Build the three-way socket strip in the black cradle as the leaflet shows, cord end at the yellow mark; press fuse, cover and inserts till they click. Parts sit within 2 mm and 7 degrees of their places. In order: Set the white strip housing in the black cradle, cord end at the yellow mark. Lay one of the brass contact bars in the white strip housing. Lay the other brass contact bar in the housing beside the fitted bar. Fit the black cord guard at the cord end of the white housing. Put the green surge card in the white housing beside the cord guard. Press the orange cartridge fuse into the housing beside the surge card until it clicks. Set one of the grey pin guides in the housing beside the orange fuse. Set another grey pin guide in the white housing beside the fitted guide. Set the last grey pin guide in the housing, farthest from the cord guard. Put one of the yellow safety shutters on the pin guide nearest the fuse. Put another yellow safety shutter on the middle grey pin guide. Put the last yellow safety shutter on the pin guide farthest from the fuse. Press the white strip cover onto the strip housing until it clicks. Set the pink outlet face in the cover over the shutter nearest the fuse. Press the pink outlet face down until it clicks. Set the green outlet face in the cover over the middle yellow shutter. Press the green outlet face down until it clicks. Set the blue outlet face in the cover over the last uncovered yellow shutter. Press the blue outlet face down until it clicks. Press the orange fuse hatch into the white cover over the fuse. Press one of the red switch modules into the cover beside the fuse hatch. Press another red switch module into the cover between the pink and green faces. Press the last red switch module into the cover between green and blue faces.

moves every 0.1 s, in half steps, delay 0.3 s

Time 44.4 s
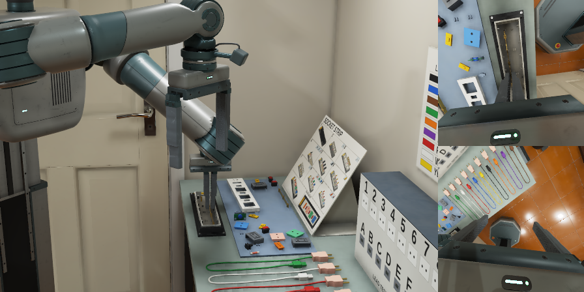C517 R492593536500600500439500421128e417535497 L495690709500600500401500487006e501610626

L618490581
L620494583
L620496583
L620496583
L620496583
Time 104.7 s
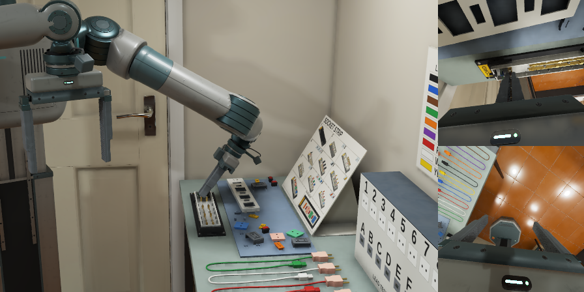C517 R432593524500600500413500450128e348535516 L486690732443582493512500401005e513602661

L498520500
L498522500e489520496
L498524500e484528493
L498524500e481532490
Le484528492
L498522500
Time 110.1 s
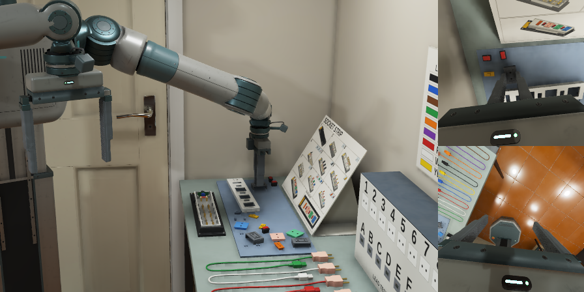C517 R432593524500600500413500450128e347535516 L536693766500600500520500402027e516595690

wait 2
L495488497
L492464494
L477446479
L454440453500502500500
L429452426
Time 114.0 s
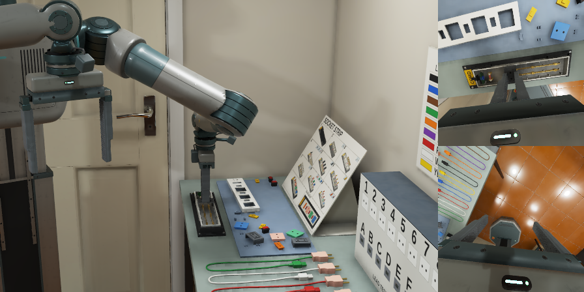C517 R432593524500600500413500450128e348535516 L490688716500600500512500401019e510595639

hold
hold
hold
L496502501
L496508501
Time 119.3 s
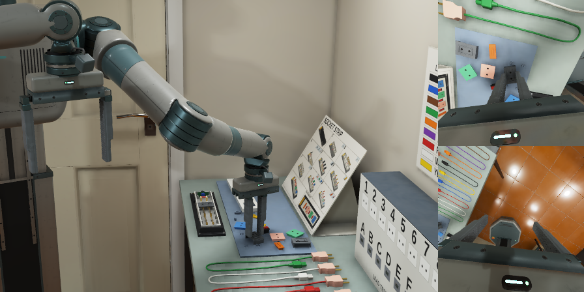C517 R432593524500600500413500450128e348535516 L527692661500600500411500454027e481592598

hold
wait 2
L495486503500496500500
L490460509500492500500
L472442529500476500500
L448438558500452500500
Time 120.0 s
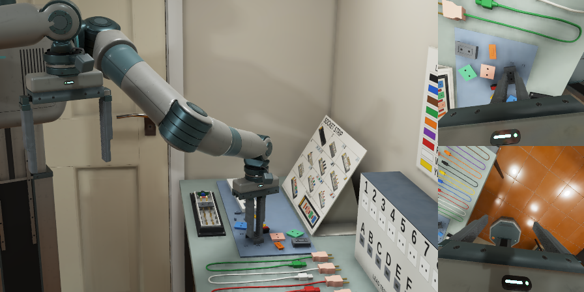C517 R432593524500600500413500450128e348535516 L527693661500600500411500454019e481593598

L422452586500424500500
L407470602500404500500
L401486610500394500500
L399494610500390502500
L400498608500394502500
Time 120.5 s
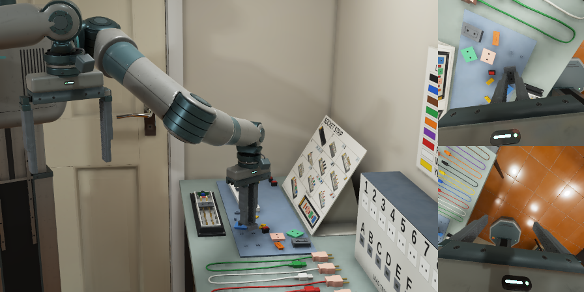C517 R432593524500600500413500450128e348535516 L522685666500600500420500440019e484587598

L405502601500406502500e566506579
L418508587500426500500e553520576
L436516569500450500500
L457516545500470500500
L477512524
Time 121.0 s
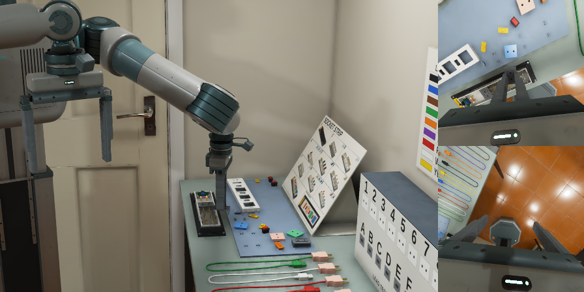C517 R432593524500600500413500450128e348535516 L501683690500600500488500401019e498585612

hold
hold
hold
hold
hold
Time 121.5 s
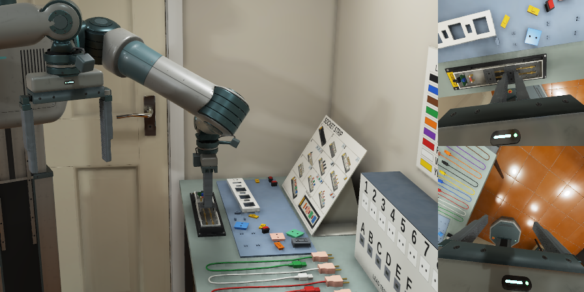C517 R432593524500600500413500450128e348535516 L492686699500600500512500401019e503589621

hold
L498500500
L498504500
L498506500
L498508500
L498508500
L498508500
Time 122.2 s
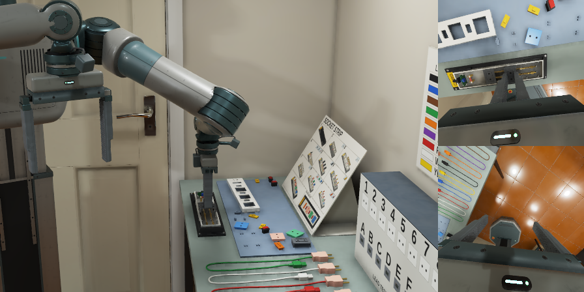C517 R432593524500600500413500450128e348535516 L492686699500600500512500401019e503589622

hold
hold
hold
hold
L496502501
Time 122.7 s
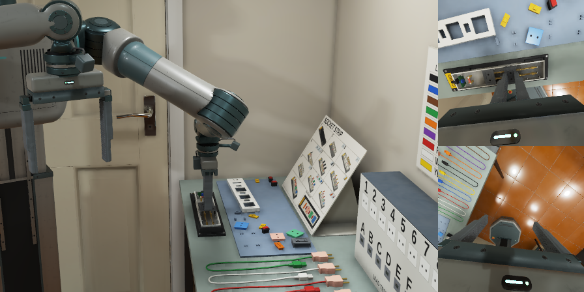C517 R432593524500600500413500450128e348535516 L492688700500600500512500401019e503591622

L496506501
L498508500
L498508500
hold
hold
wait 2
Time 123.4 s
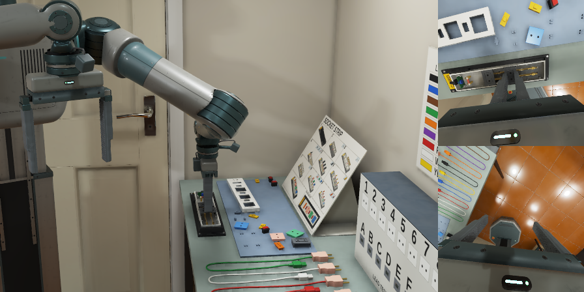C517 R432593524500600500413500450128e348535516 L492689699500600500512500401019e503591622

L498502500
L498508500
L498510500
L498510500
hold
hold
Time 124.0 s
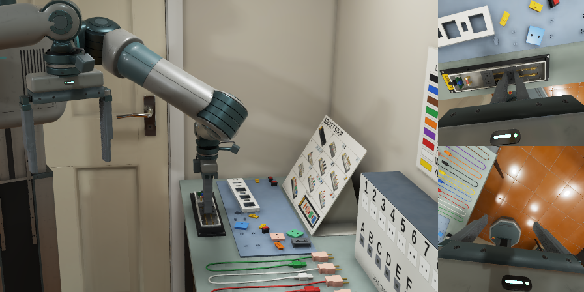C517 R432593524500600500413500450128e348535516 L492690699500600500512500401019e502592622

hold
L498500500500500500510
L498500500500500500508
hold
hold
L498492500
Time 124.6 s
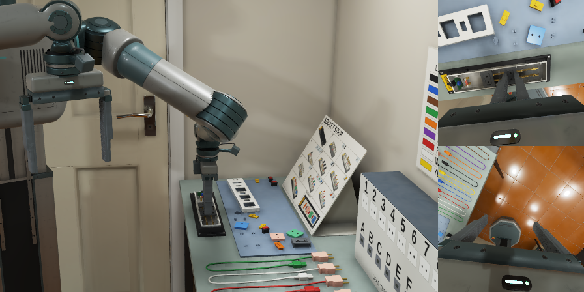C517 R432593524500600500413500450128e348535516 L492691699500600500512500401029e502593622

L498478500
L508464492
L530460479e499454471
L558466458e494442458
L584476439500502500500e488434449
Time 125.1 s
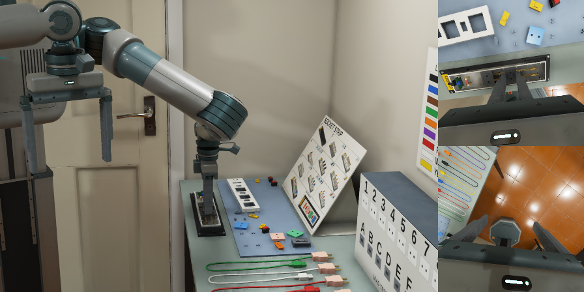C517 R432593524500600500413500450128e348535516 L493690699500600500512500401027e502592622

L602486427e486434450
L611492422500504500500
L613496422
L611496422500504498500
L611496422
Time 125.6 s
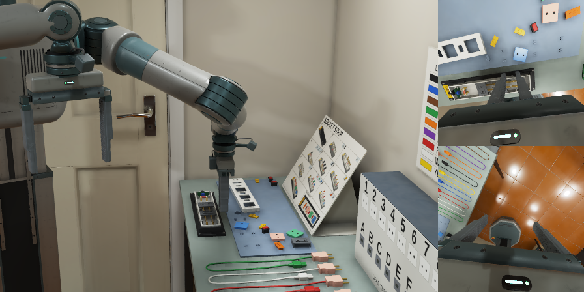C517 R432593524500600500413500450128e348535516 L507685689500600500511500401027e502581615

L611496420500504498500
L613498420
L613498420
L609498423500502498500
L604498426
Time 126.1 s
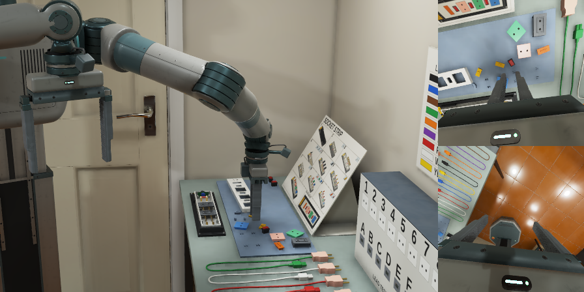C517 R432593524500600500413500450128e348535516 L530685673500600500509500400027e500571610

L593498433500502498500
L579500444500502498500
L556502460
L532500478
hold
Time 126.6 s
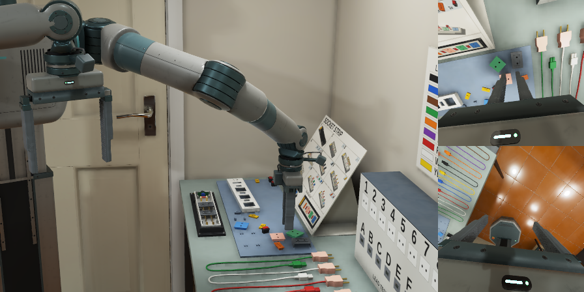C517 R432593524500600500413500450128e348535516 L552685658499600500508500400027e500570609

hold
hold
hold
hold
L502506500500502500500
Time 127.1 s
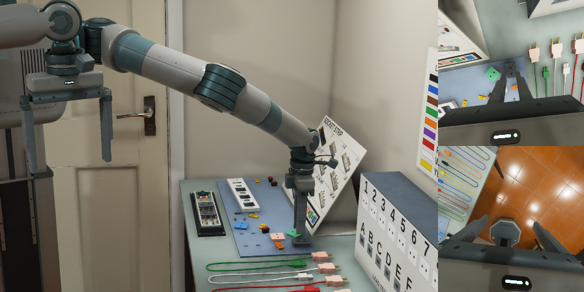C517 R432593524500600500413500450128e348535516 L558685654500600500507500400027e501572611

L506516501500504500500
L508524500
L506528501
L502526501
L500524500
L499518502
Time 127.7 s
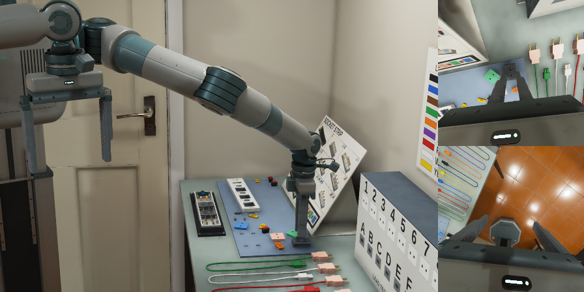C517 R432593524500600500413500450128e348535516 L560688653500600500505500400027e501574612

L498512500
hold
hold
L498500500500500500487
hold
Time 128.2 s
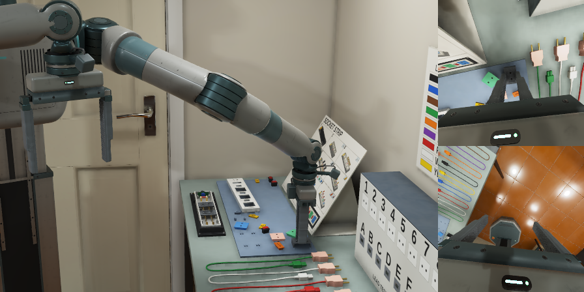C517 R432593524500600500413500450128e348535516 L560693654500600500505500400027e501579613

hold
L496500501
L496496501
L491474504
L480450509
L450436522e491444471
L416442536500498500500
L388460549
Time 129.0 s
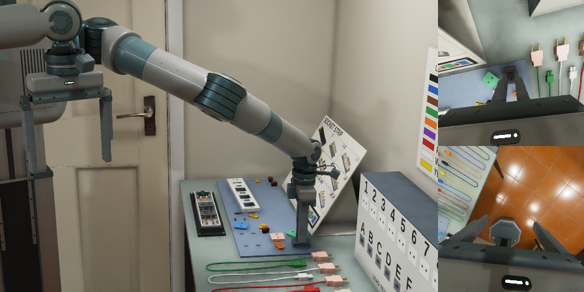C517 R432593524500600500413500450128e348535516 L560692654500600500505500400019e501578613

L376476556500496500500
L370488557500496502500
L368496558500496502500
L366498558500496502500
L366498558500496502500
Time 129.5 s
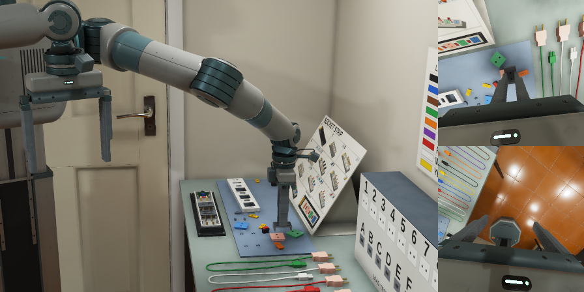C517 R432593524500600500413500450128e348535516 L544683661501600500506500400019e498568607

L366498558500496502500
L370498559500496502500
L378502556500496502500
L389504551
L409512540500496500500
